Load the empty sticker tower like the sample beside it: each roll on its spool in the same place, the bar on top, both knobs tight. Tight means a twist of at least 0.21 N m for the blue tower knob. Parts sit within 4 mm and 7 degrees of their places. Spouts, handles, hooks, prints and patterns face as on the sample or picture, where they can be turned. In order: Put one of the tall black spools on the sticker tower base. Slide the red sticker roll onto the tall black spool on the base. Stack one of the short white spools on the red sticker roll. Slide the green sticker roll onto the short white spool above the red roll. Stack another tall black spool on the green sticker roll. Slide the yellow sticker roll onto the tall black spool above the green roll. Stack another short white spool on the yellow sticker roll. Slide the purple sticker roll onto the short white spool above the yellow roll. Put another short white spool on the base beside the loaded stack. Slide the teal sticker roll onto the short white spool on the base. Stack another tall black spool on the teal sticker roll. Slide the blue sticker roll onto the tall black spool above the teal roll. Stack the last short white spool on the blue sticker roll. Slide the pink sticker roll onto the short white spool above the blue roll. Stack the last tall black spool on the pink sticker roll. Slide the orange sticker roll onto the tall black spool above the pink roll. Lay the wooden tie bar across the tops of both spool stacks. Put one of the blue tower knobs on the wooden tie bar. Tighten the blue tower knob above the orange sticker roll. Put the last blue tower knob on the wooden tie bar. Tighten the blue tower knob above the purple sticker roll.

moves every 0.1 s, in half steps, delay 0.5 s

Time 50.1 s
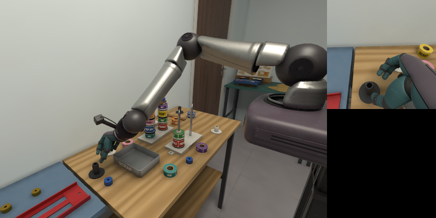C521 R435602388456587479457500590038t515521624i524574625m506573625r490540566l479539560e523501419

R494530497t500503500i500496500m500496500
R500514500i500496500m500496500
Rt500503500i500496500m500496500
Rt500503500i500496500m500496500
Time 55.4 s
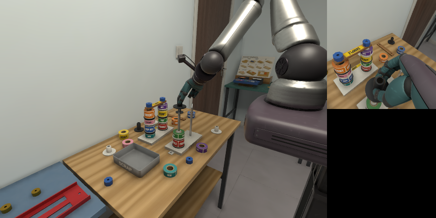C521 R516558431454589506514500599017t515530624i523563625m506563625r490542556l478542551e591449426

R502536499e481540537
R502550499e473552548
R502560499e467564553
R502580499e455582562
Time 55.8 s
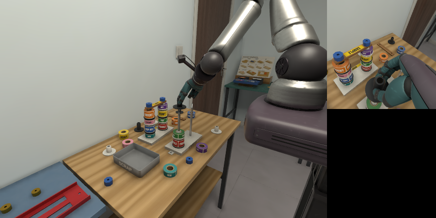C521 R516559431454589506514500599017t515530624i523563625m506563625r490542556l478542551e591449426

R502594499e447600563
R502596499e450600555
R504582498e459588542
R503560496
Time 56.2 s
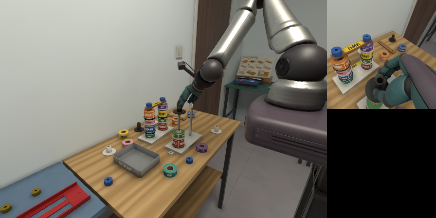C521 R516566431454588507514500599017t515530624i523563625m506563625r490542556l478542551e587455432

R503538496t502509498i500496499m499496499
R502520499t501503500i500498500m500498500
R502508499t500499500i500501500m500501500
R502502499t499497500i500503500m501503500
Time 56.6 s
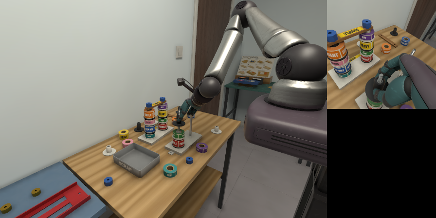C521 R516582432454588506514500599017t515530624i523563625m506563625r490542556l478542551e579471442

Rt499495500i500505500m500505500
R502500499t499491500i500509500m500509500r500500503l500499504
Rt500493500r500499504l500499503
Rt500496500r500500505l501498506
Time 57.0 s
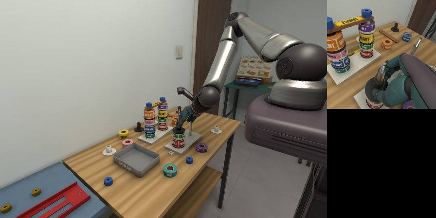C521 R516589431453588507514500599019t516529625i524563626m506563625r490542556l478542551e575480446

Rr500499505l500499503
R502496499r500500503l500500503
R502478499500502500500r500500502l500500502
R500454500500506500500t500495500i500505500m500505500r500500502
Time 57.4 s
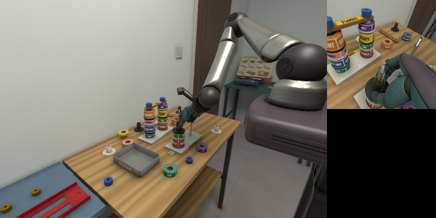C521 R516589431454588507514500599033t515522625i524571625m506570625r490542558l478541553e575480446

R494424501500512500500t500485500i500515500m500515500l501500501e520432469
R483402502501516502500l501500501e524418458
R463392508501518502500r500499501e515416451
R439394513501520502500e499426451
